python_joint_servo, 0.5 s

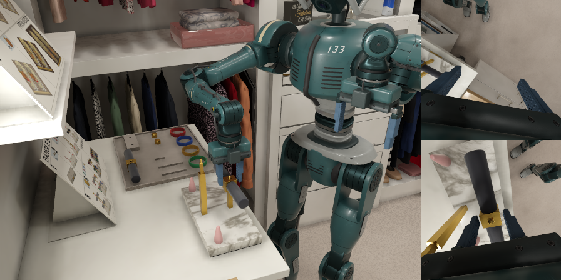R joints 73 20 -83 95 74 -93 5, 439 -37 129, 0 -1 -100, -93 37 -1, 47. L joints 116 71 -90 131 -67 103 -118, 308 267 335, 0 0 -100, 0 100 0, 110. Torso joints 509. Base. Camera 1034 617 710, -56 -69 -46, -77 64 -4
right.servo_j([1.272, 0.355, -1.443, 1.663, 1.289, -1.621, 0.086])
right.gripper.move(0.047)
left.servo_j([2.033, 1.239, -1.567, 2.280, -1.162, 1.800, -2.051])
left.gripper.move(0.110)
torso.move(0.509)
base.move(0.000, 0.000, 0.000)

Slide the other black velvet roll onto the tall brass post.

right.servo_j([1.323, 0.519, -1.362, 1.874, 1.385, -1.719, 0.123])
left.servo_j([2.034, 1.238, -1.567, 2.280, -1.161, 1.800, -2.050])
